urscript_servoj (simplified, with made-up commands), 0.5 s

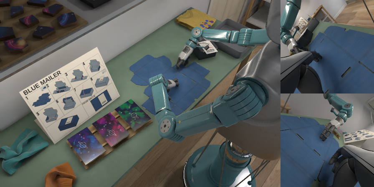R joints 52 23 -50 50 97 -69 -88, 527 -144 782, 1 18 -98, 1 98 18, 31, tips 16 15 107, 16 77 107, 6 44 74. L joints 39 25 -50 84 68 -61 -59, 459 73 775, 12 -2 -99, 0 100 -2, 96, tips 15 37 105, 21 -130 107, 4 -131 107. Torso joints 321. Base. Camera -35 823 1856, 43 -46 -77, -72 -69 1
right: servoj([0.9131, 0.4041, -0.8644, 0.8697, 1.6885, -1.1971, -1.5357])
right: rq_move(174)
right: set_thumb([0.016, 0.015, 0.107])
right: set_index([0.016, 0.077, 0.107])
right: set_middle([0.006, 0.044, 0.074])
left: servoj([0.6830, 0.4396, -0.8787, 1.4729, 1.1803, -1.0690, -1.0327])
left: rq_move(0)
left: set_thumb([0.015, 0.037, 0.105])
left: set_index([0.021, -0.130, 0.107])
left: set_middle([0.004, -0.131, 0.107])
set_torso([0.321])
set_base([0.000, 0.000, 0.0000])

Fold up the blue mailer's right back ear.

right: servoj([0.8960, 0.4115, -0.7926, 0.8800, 1.7749, -1.2456, -1.5782])
right: rq_move(182)
right: set_thumb([0.016, 0.017, 0.106])
left: servoj([0.6755, 0.4299, -0.8837, 1.4368, 1.1883, -1.0575, -1.0610])
left: set_thumb([0.016, 0.033, 0.109])
left: set_index([0.021, -0.129, 0.107])
left: set_middle([0.005, -0.128, 0.110])
set_torso([0.320])
set_base([0.000, 0.000, 0.0002])
